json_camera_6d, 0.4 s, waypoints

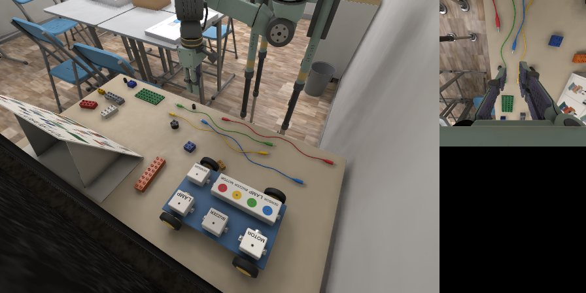R -85 -212 711, -3 60 80, -45 70 -55, 24. Camera 1357, 0 -61 -79
{"arm": {"position": [-0.085, -0.212, 0.711], "rotation": [0.894, 0.372, -0.248, -0.446, 0.704, -0.552], "gripper": 0.024}}

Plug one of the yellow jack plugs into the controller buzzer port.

{"arm": {"position": [-0.203, -0.170, 0.814], "rotation": [0.899, 0.384, -0.213, -0.435, 0.712, -0.552], "gripper": 0.024}}
